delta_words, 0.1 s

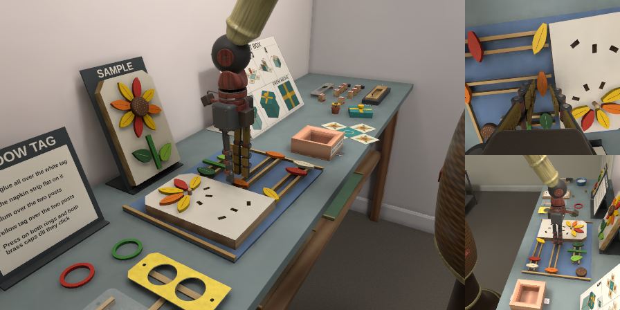R -3 412 766, 1 100 0, -63 1 -78, 30. Camera 465, -1 43 90, 100 3 0

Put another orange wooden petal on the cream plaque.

R down 10 away 1 tipaway 0 close 16
